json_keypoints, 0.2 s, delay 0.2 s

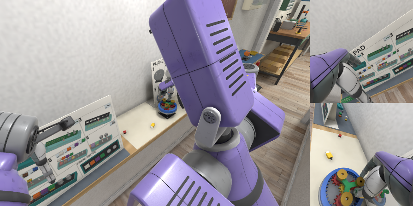R 486 -343 977, 0 0 -100, 71 70 -1, 18, tips 15 24 124, 15 70 125, 7 43 74, -10 40 66. L 391 308 1173, 0 0 -100, -100 0 0, 96, tips 15 12 123, 21 -106 124, 4 -106 125, -13 -107 122. Base. Camera 33 302 1544, 50 -62 -61, -76 -65 3
{"right": {"points": [486.0, -342.6, 1096.8, 472.1, -356.2, 976.9, 498.9, -329.9, 976.7], "thumb": [15.3, 23.8, 124.5], "index": [15.0, 69.7, 125.2], "middle": [6.7, 42.9, 74.1], "ring": [-9.7, 40.2, 66.1]}, "left": {"points": [390.6, 308.0, 1293.4, 332.7, 307.9, 1173.3, 448.7, 308.0, 1173.5], "thumb": [15.0, 12.0, 123.1], "index": [21.1, -105.6, 124.2], "middle": [4.0, -106.2, 125.3], "ring": [-12.6, -106.9, 121.5]}, "base": [0.0, 0.0, 0.000]}

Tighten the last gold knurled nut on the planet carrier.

{"right": {"points": [486.8, -342.7, 1097.5, 476.6, -357.5, 977.4, 498.3, -326.9, 977.6], "thumb": [15.4, 23.6, 124.5], "index": [14.8, 69.6, 125.2], "middle": [6.6, 43.0, 74.4], "ring": [-9.7, 40.2, 66.2]}, "left": {"points": [390.9, 308.2, 1293.2, 333.0, 308.2, 1173.2, 449.0, 308.3, 1173.2]}}
